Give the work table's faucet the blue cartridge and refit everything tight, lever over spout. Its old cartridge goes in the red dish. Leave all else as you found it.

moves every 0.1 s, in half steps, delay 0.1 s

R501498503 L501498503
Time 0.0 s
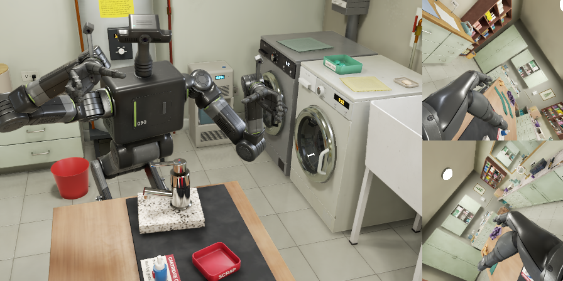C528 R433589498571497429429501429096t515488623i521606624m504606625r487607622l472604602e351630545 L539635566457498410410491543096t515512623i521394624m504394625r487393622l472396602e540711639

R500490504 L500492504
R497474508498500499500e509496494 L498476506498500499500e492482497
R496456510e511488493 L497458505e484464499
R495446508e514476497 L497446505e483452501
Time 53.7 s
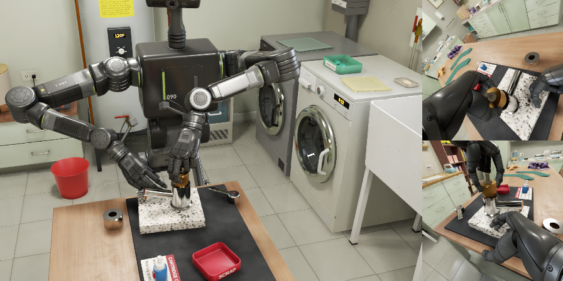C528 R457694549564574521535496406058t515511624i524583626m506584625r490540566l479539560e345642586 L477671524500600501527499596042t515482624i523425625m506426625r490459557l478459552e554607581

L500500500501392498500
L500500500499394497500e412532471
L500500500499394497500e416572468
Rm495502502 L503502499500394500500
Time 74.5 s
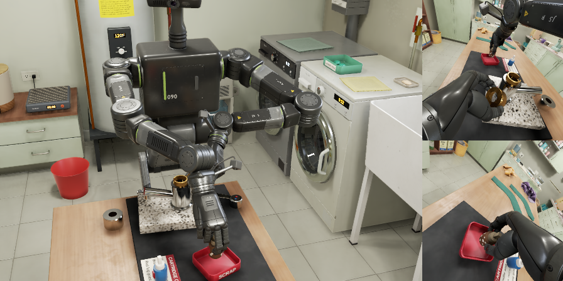C528 R501686466498600499534500406027t515525624i524567625m506567625r490544556l478542550e438636546 L486686538432562461450499587042t520483624i524426626m505427625r490457556l478458551e581652600

L495496504
hold
hold
R500510504
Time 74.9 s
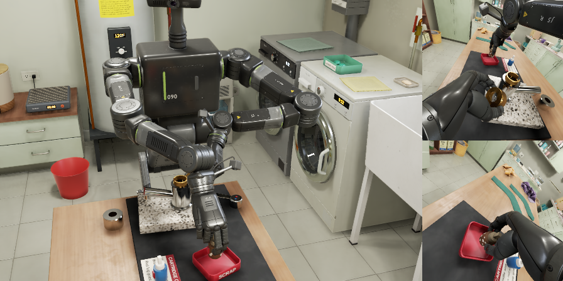C528 R501686466498600499534500406027t515525624i524567625m506567625r490544556l478542550e438636546 L485685539432562461451499587042t520483624i524426626m505427625r490457556l478458551e581652600

R500524504
R499534502
R497534501
R498528503
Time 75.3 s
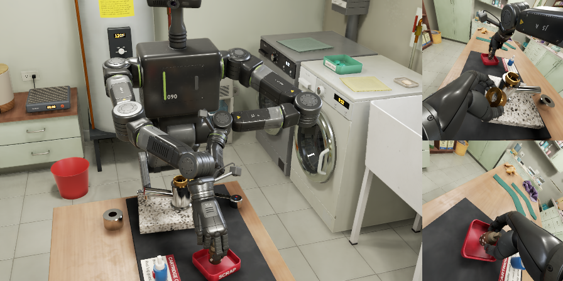C528 R501692466498600499534500406027t515525624i524567625m506567625r490544556l478542550e439638547 L485685539432562461451499587042t520483624i524426626m505427625r490457556l478458551e581652600

R498518503t501513497i499493498m500495498
Rt500504499i500498499m500498499
Rt500499500i500501500m500501500
Rt500499500i500501500m500501500
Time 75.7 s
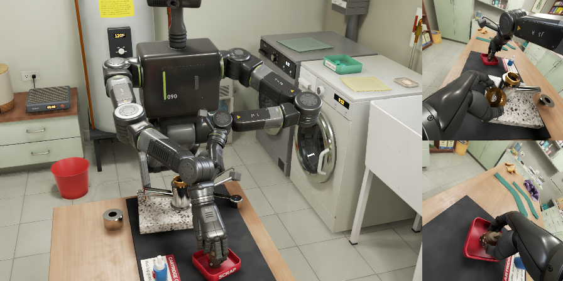C528 R501695466498600499534500406029t515524624i524568625m506568625r490544556l478542550e439640547 L485685539432562461450499587042t520483624i524426626m505427625r490457556l478458551e581652600

Rt500498500i500502500m500502500
Rt500498500i500503500m500503500
Rt500495500i500506500m500506500r500499501l500499501
Rt500491500i500510500m500510500r500497503l501497503
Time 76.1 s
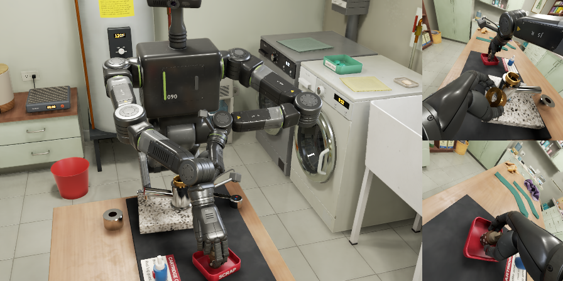C528 R501696466498600499534500406034t515522624i524571625m506570625r490543556l478542550e439640547 L486685539432562461450499587042t520483624i524426626m505427625r490457556l478458551e581652600

Ri499508500r500498506l500499504
Rr500499504l501499503
Rl501500505
Rr500501504
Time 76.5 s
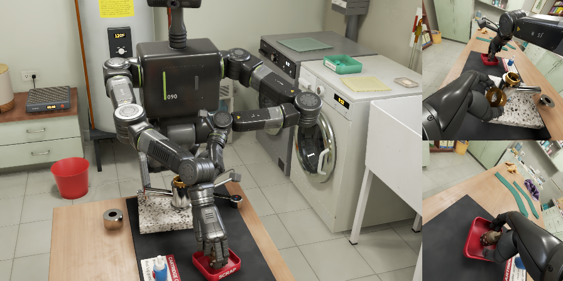C528 R501696466498600499534500406051t515513624i524580625m506580625r490541561l478539555e439640547 L486685539432562461450499587042t520483624i524426626m505427625r490457556l478458551e581652600

Rl500500504
Rr500500502l500500502
Rr500499501
Rr500499501 Lt502482497i498510498m500509497
hold
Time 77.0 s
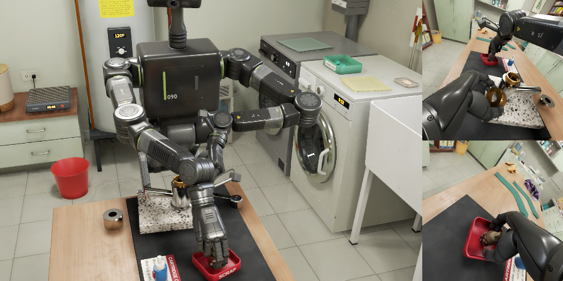C528 R501696466498600499534500406052t515513624i523580625m506580625r490541565l478539559e439640547 L486685539432562461450499587042t520483624i524426626m505427625r490457556l478458551e581652600

R499496502r500499501
R499486502
R499470502r500500501
R498444503
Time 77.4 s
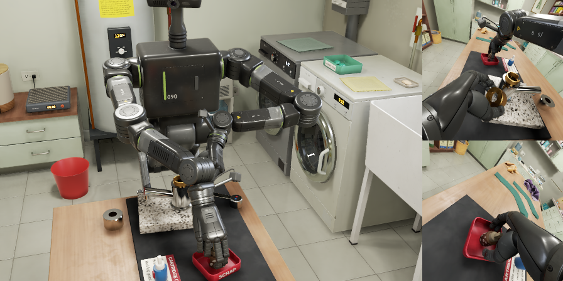C528 R501695466498600499534500406052t515513624i523580625m506580625r490540566l478539559e439640547 L486685539432562461450499587042t521483624i523426626m505427625r490457556l478458551e581652600

R496424502t500499500i500501500m500502500
R481422497 Lt499482497
R463432491501500498500
R438462482501502498500
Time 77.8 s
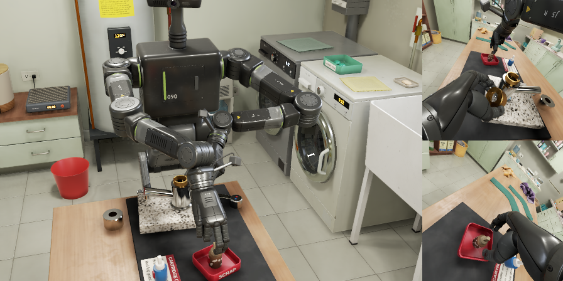C528 R500682466498600499534500406053t515512624i523581625m506581625r490540566l478539559e437633546 L486685539432562461451499587042t521483624i523426626m505427625r490457556l478458551e581652600

R420492478501502498500
R410510474501502498500
R413512473501502498500
R414510475501504498500
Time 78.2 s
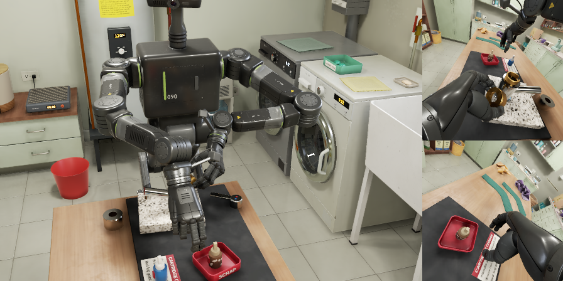C528 R485678461500600500532500405054t515512624i523581625m506581625r490540566l478539559e425632544 L485685539432562461451499587042t520483624i523426626m505427625r490457556l478458551e581652600

R424508478
R441506484
R461504490
R483500497
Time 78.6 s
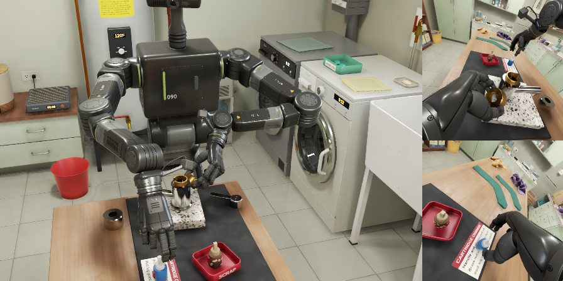C528 R469680456500600500531500405054t515512624i523581625m506581625r490540566l478539559e415634543 L485685539432562461450499587042t520483624i523426626m505427625r490457556l478458551e581652600

hold
hold
hold
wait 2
R501496503
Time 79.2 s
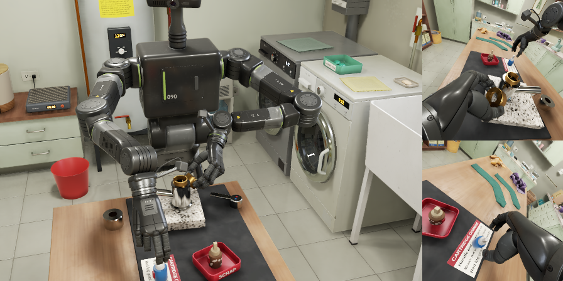C528 R467681455500600500531500405054t515512624i523581625m506581625r490540566l478539559e414634543 L485685539432562461450499587042t520483624i523426626m505427625r490457556l478458551e581652600

hold
Lt499481496i499509498
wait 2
R500512504500502500500
R500528504
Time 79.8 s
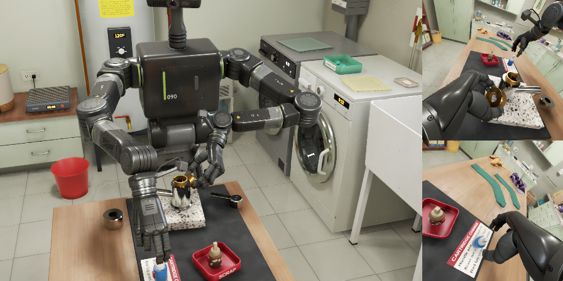C528 R467681455500600500531500405054t515512624i523581625m506581625r490540566l478539559e414634543 L485685539432562461451499587042t519483624i523426625m505427625r490457556l478458551e581652600

R498548503500502500500
R499554502t500504500i500497500m500498500
R499550502500502500500t500506500i500495500m500496500
R499536502m500496500
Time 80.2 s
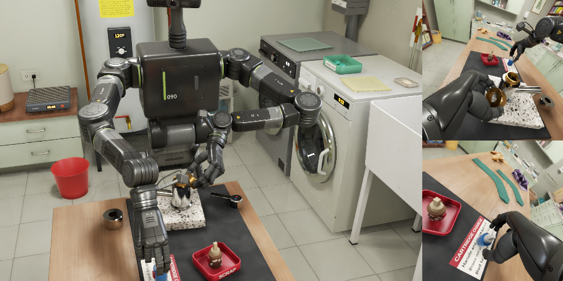C528 R467691455500600500529500404051t515514624i523579625m506580625r490540566l478539559e415638544 L485685539432562461450499587042t519483624i523426625m505427625r490457556l478458551e581652600

R501518503t500504500i500495500m500496500
Rt500503500i500496500m500496500
Rt500503500i500496500m500496500
Rt500503500i500496500m500496500
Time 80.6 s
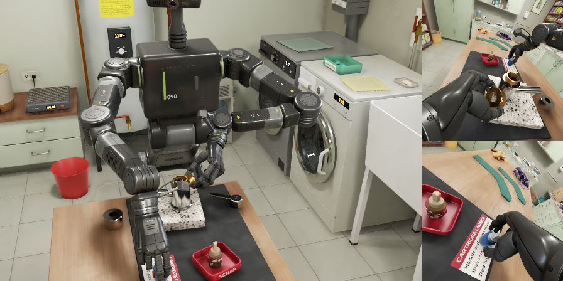C528 R467695455500600500529500404040t515519624i523573625m506575625r490540566l478539559e416641544 L485685539432562461450499587042t519483624i523426625m505427625r490457556l478458551e581652600

Rt500503500i500496500m500496500
Rt500504500i500496500m500496500
Ri500496500m500496500
Rt500504500i500496500m500496500
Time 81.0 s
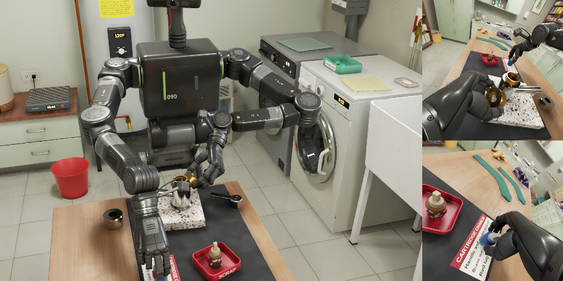C528 R467695455500600500529500404031t515523624i523569625m506570625r490540566l478539559e416641544 L485685539432562461450499587042t519483624i523426625m505427625r490457556l478458551e581652600

R498494503t500499500i500501500m500496500
R499484502t500504500i500498500m500499500
R501468503t501517496i499492498m500495498r500500498l500500498
R502442508t502529491i498486496m500489495r500500497l501500497
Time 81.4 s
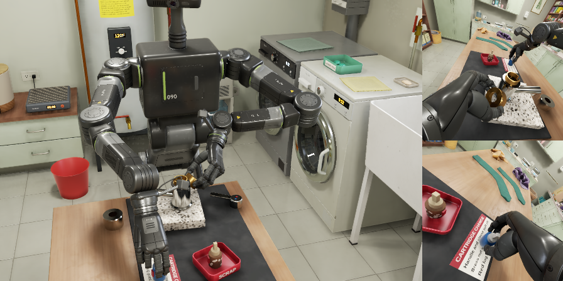C528 R466693455500600500529500404030t515523625i524567625m506568625r490540566l478539559e415640544 L485685539432562461450499587042t519483624i523426625m505427625r490457556l478458551e581652600

R501422517498504499500t503533488i498484495m499485494r500500497
R504414538500508500500r500500497l501501497 Lt500482497
R508418559500512500500t503532488i498482494m499484494r500500497
R509424572500514500500r500500497l500500498e456472503
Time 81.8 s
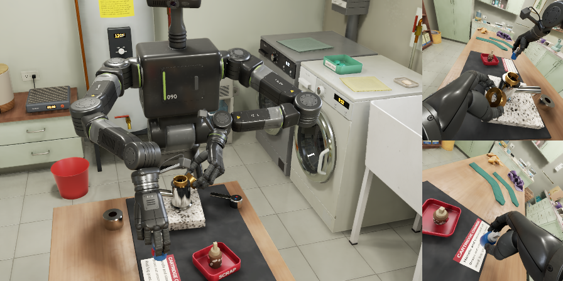C528 R467678460500600500525500403026t515526624i524567625m505567625r490540562l479540555e410633543 L485685539432562461451499587042t519483624i523426625m505427625r490457556l478458551e581652600

R509428579500516500500r500500497l500500498
R512436586502516501500
R512442593502516501500r500501497l500501498
R514458598503514499500
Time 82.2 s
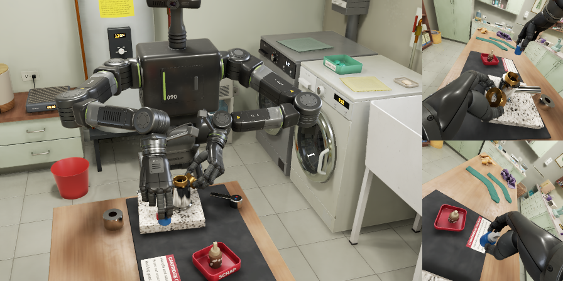C528 R470663480500600499512499401026t515526624i524567625m505567625r490540558l479540553e399625545 L485685539432562461451499587042t519484624i523426625m505427625r490457556l478458551e581653599

R514472601503514499500
R515482604502514501500r499501499l500501499
R516490607502512501500
R516494607502512501500
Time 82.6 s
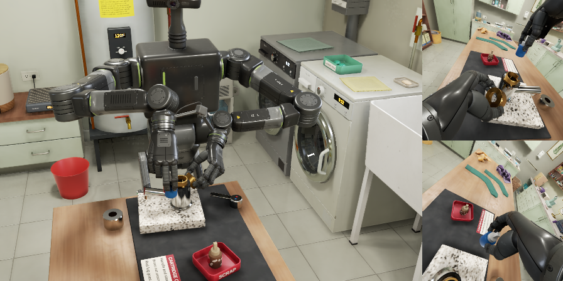C528 R472659498500600499504499400026t515526624i524567625m505567625r490541557l478542551e396623546 L485685539432562461451499587042t519484624i523426625m505427625r490457556l478458551e581653599

R516496607503512499500r500502499
R515500599503510499500
R515506590502508501500e518486497
R509516560502506501500e517482499
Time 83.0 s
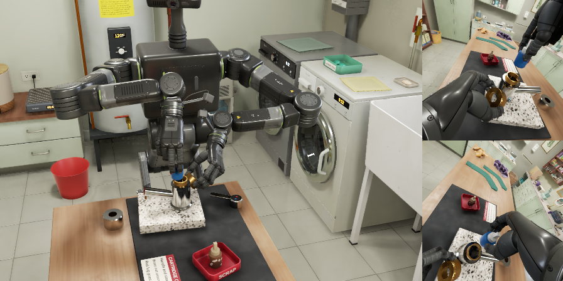C528 R475659519501600500496500400026t515526624i524567625m505567625r490543556l478542551e397621546 L485685539432562461451499587042t519484624i523426625m505427625r490457556l478458551e581653599

R505522527e507490500
R502518508
hold
hold
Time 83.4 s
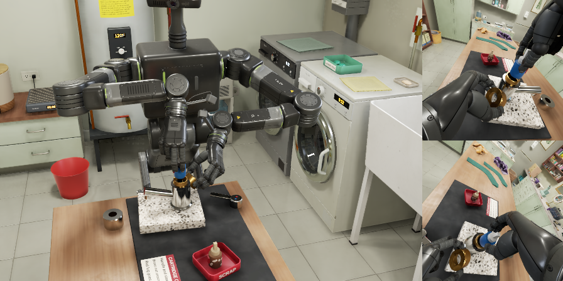C528 R476663524500600500494500400026t515526624i524567625m505567625r490543556l478542551e399619546 L485685539432562461450499587042t519484624i523426625m505427625r490457556l478458551e581653599

hold
R499498502499490497500t503534487i497481494m501484493
R497500501499480494500
R496504500500474493500t504535486i497481493m500483493
R497508501500476493500
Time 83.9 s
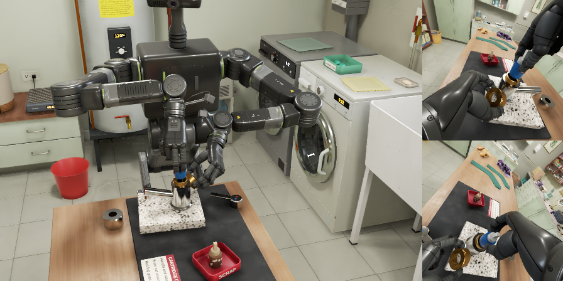C528 R477663524502600500501500400026t515526624i524566625m507567625r490543556l478542551e396620546 L486685539432562461451499587042t519484624i523426625m505427625r490457556l478458551e581653599

R499512502499486494500
R501516503
R501520503
R501522503
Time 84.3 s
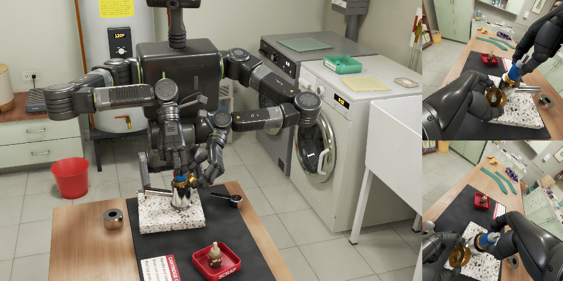C528 R476666524506600500512499401026t515526624i524566625m506567625r490543556l478542551e391623547 L485685539432562461451499587042t519484624i523426625m505427625r490457556l478458551e581653599

R500524504 Lt501481497m501509497
R501524503
R499526502
R496532502
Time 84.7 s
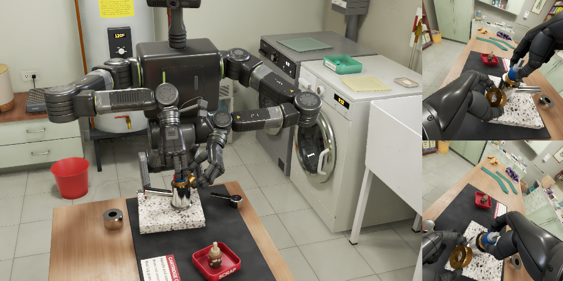C528 R477669524506600499512499401026t515525624i524566625m506566624r490543556l478542551e391625547 L485685539432562461450499587042t519484625i523426625m506427625r490457556l478458551e581652600

R496538502
R496544502
hold
hold
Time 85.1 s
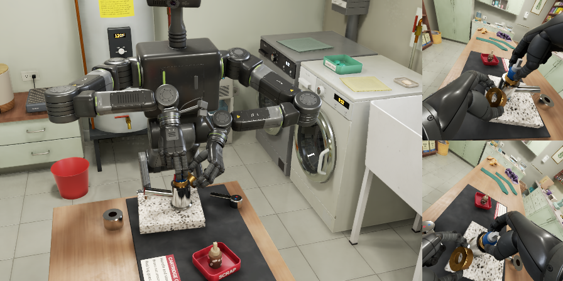C528 R477670524507600498512497401026t515525624i524565625m506566623r490543556l478542551e391626547 L485685540432562461450500587042t519484625i523426625m506427625r490457556l478458551e581653600

hold
R494546501t505542481i497480493m499482493
R494550501t505544480i497479493m499481493
R500502496500500500500t506544479i497479492 L500502496
hold
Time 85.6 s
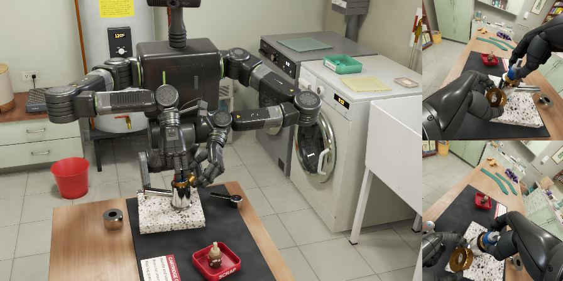C528 R477670524507600498512497401025t515526624i525565625m505566623r490543556l478542551e391626547 L485685540432562461451500587042t519484625i523426625m506427625r490457556l478458551e581653600

Rm500480492 L500500496
hold
hold
Li500508499m500510497
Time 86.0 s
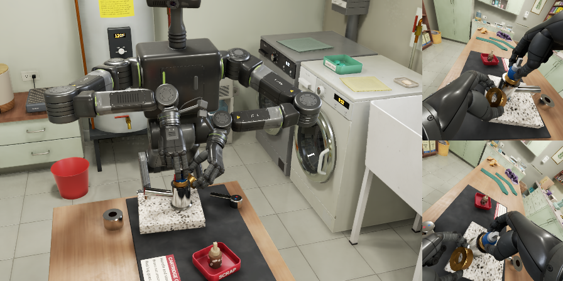C528 R477669524507600498512497401025t515525624i525565625m505566624r490543556l478542551e391625547 L485685539432562461451500587042t519484625i523426625m506427625r490457556l478458551e581653599

R499510497
R499514497
R499518497
R499520497
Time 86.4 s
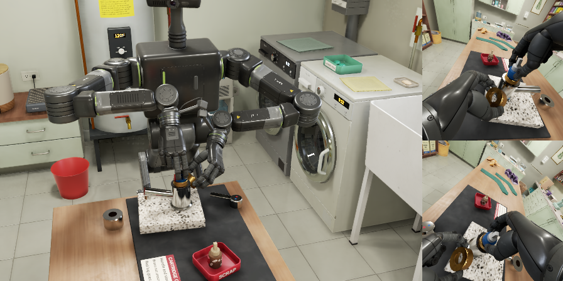C528 R477669524508600497512496401025t515525624i525565625m505566624r490543556l478542551e391626547 L485685539432562461450500587042t519483625i524426626m506427625r490457556l478458551e581653600

hold
R499520497
hold
Lt502481497i498508499
hold
R499512497503502499500
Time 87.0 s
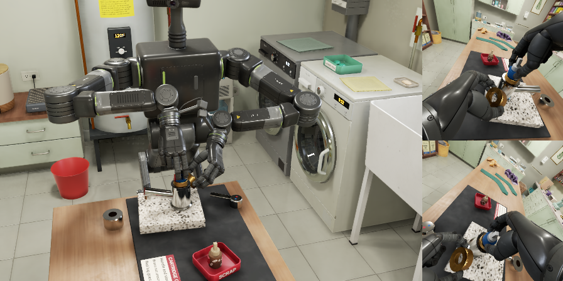C528 R477669524508600497512496401025t515525624i525565625m505566624r490543556l478542551e391626547 L485685539432562461450500587042t520483625i524426626m506427625r490457556l478458551e581653600

R499504497503504499500
R498502496503514492500
R495502497502526485500
R492500497502528482500
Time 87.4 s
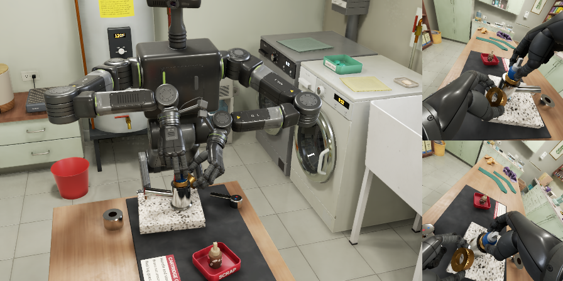C528 R477669524511599498506497400025t513525624i525565625m505566624r490543556l478542551e391626547 L485686539432562461450499587042t521483625i524425626m506427625r490457556l478458551e581653600

R490500496502524485500 Lt499482496
R492502497501516491500
R497502498
hold
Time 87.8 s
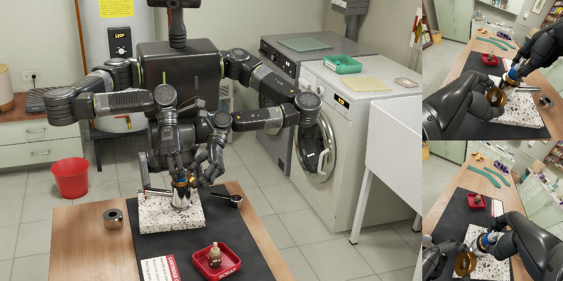C528 R476669524519598497492499400025t513525624i525565625m505566624r490543556l478542551e390627547 L485685539432562461451499587042t521483624i524426626m506427625r490457556l478458551e581653600

hold
R502504497501508503500
R504508498501512506500
R504514498501510506500t509544479m500480491
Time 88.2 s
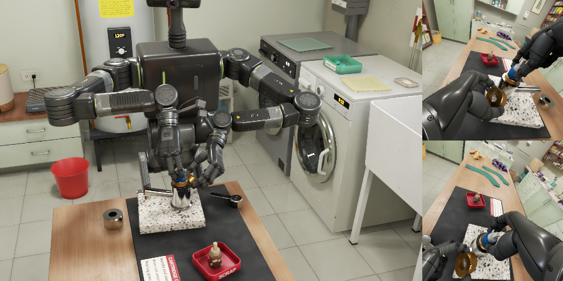C528 R476669524517598497488499401025t513525624i525565625m505566624r490543556l478542551e392627547 L485685539432562461450500587042t521483624i524426626m506427625r490457556l478458551e581653600

R503518499
R501522498
R501524498
R500528500
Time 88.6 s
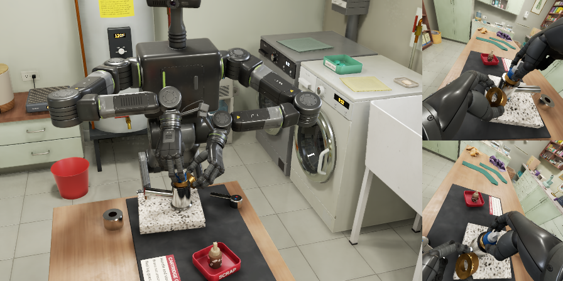C528 R476671524516599496486499401025t514525624i525565625m505566624r490543556l478542551e393628546 L485685539432562461451500587042t521483624i524426626m506427625r490457556l478458551e581653600

R500534500t507544479 Lt498482497
hold
hold
R501526498
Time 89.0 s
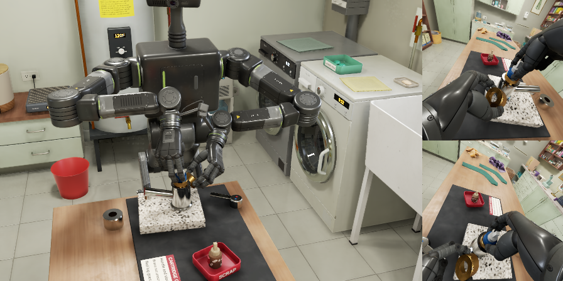C528 R476671524517598496486498401025t514526624i525565625m505566624r490543556l478542551e393628547 L485685540432562461450500587042t519483624i524426626m506427625r490457556l478458551e581653600

R501520498t505534487i496484494m500485494
R501514498t501512497i499494498m500495498
R501508498t500499500i501500500m500501500
Ri501501500
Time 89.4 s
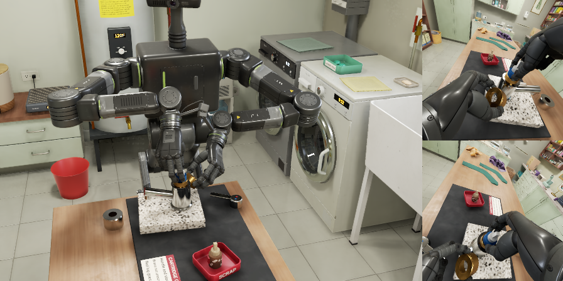C528 R477671523516599497486499401027t513524624i525565625m505567624r490543556l478542551e393628546 L485686539432562461450500587042t519484624i524426626m506427625r490457556l478458551e581653600

R500506500t501499500i500502500m500502500
Rt501500500i500503500m500502501
Rt501496500i500506500m500507501r500499501l500499501 Lt501482497
Rt501491500i499511500m500512501r500500503l500500503
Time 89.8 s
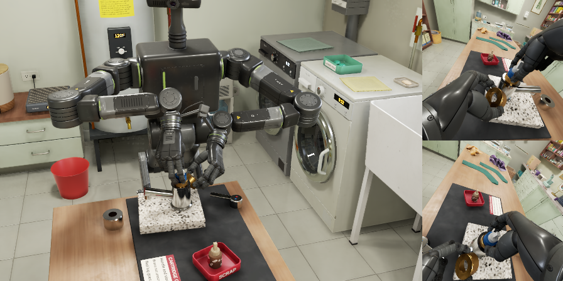C528 R477672523516599497486499401034t513521624i526569625m505570624r490543556l478542551e393628546 L485686539432562461450499587042t519484625i524426626m506427625r490457556l478458551e581653600

Rt502487500i499512501m501512501r500499504l500499504
Rt501492500i499508500m501507500r500497505l501497504
Rt501498500m501502500r500498505l501498504
R499490502t500502500i499501500r500499505l501499504 Lt501480496m500510496
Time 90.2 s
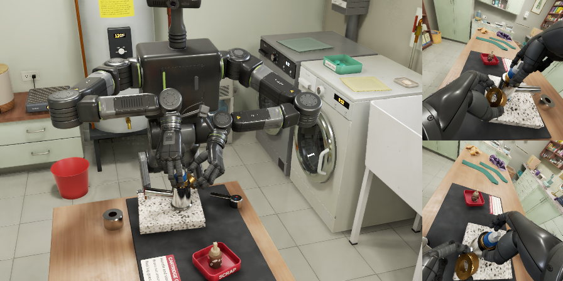C528 R477672523516599497486499401056t515510624i524581625m506582625r490540561l478539556e393628546 L485686539432562461450499587042t520484625i524426626m506427625r490457556l478458551e581653600

R496478502
R493454503r500500502
R491430504l500500501
R481428512499498497500t500498500i500502500m500502500 L499490502503498499500
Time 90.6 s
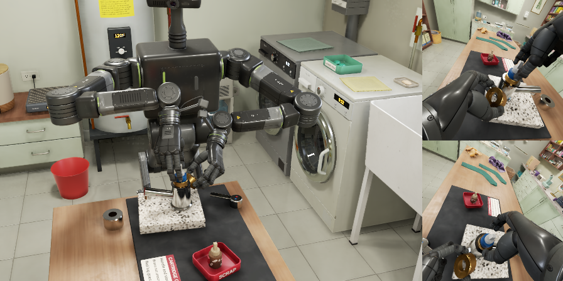C528 R476666523516599497486499401054t515512624i524581625m506581625r490540566l479539559e393626547 L485686539432562461451499587042t520483624i524426626m506427624r490457556l478458551e581653600

R465450525500490488500 L500478500507492497500
R450490537503484481500 L499458497513486491500
R442532544504478474500 L497440498518480486500e467442451
R443556545504476472500 L496428495520476484500e452432444
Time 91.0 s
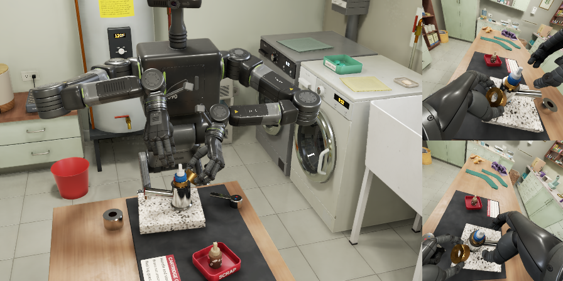C528 R467661530528596500496502400058t515510624i524583625m506583625r490540566l479539560e376626554 L486678538439569461442495582042t520483624i524426626m506427624r490457556l478458551e577646593

R450564546504476472500 L498426496522474483500e449432446
R462562545504478472500 L500428496524474484500e444434453
R473562542504478472500 L500428496522474483500e439434457
R483562539504476472500 L500434493522474483500e436438462
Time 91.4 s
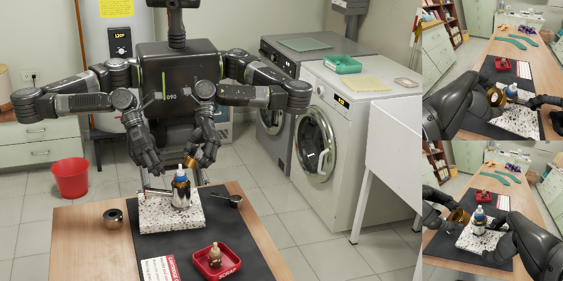C528 R459672538545589508512503401058t515510624i524583625m506583625r490540566l479539560e359634567 L486665537453580462429491570042t520483624i524426626m506427624r490457556l478458551e569635585

R489562536504476472500 L495446490522474483500e438438468
R491562532503478473500 L488458485521474485500t499480496i500509498m500510497e430434472
R494562529503480476500 L485468483521474485500e428432479
R498558522503484481500 L482476479524472484500e421430483
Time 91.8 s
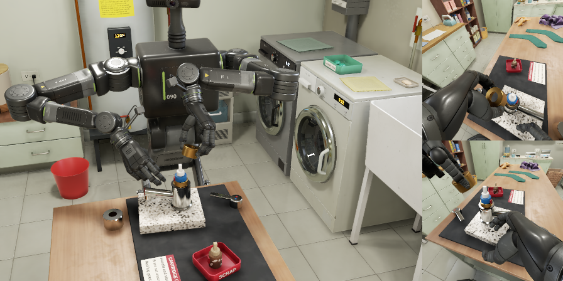C528 R457686546559579518529501404058t515510624i524583625m506583625r490540566l479539560e347638582 L485655534470590469416490553042t520483624i524426626m506427624r490457556l478458551e556622579

R500546512 L482482477524474484500e418428491
R502534504 L478488474521474485500e413436495
R503526502 L478490472521474485500e407450498
R502522504 L478494472521474485500e399474495
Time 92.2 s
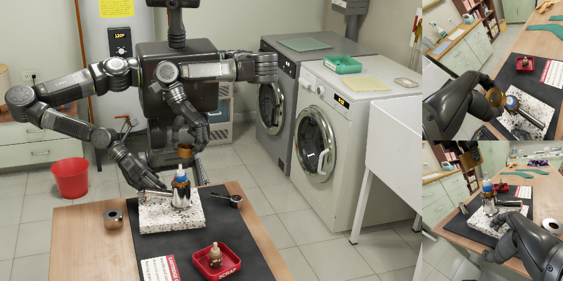C528 R457694548563574521534498406057t515510624i524583625m508582623r490540566l479539560e346641585 L480652529488598482405494532042t519483624i525426625m506427624r490457556l478458551e534605576

Rm498502502 L479502470521474485500e397500494
Rm497501503 L484518476517478487500e417514497
R502516501 L492540486510486492500
Rm497501504 L499548494
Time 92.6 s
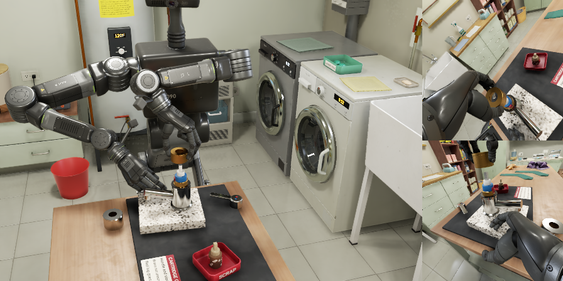C528 R457694548564574520534497406058t515510624i524583625m509583623r490540566l479539560e346641585 L476655525498600494401499517042t519483624i525426625m506427624r490457556l478458551e519605576

Rm496502504 L504542498
L503528499
hold
Rm495504503 L501502498t501480497
